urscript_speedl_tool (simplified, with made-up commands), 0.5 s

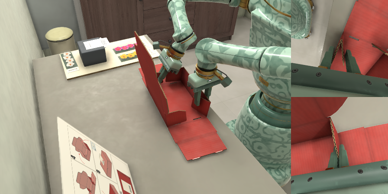R 35 669 878, -48 86 -15, -30 0 95, 2. L 187 649 722, 0 100 -1, -90 0 -44, 30. Base. Camera 703, -2 66 76, 100 3 0

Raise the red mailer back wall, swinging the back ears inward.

right: speedl(in_tool([0.004, 0.001, -0.005, 0.01, 0.03, -0.01]), a=5)
right: rq_move(255)
left: speedl(in_tool([-0.005, 0.028, -0.107, -0.03, -0.01, 0.05]), a=5)
left: rq_move(185)
set_base([0.000, 0.000, 0.000])
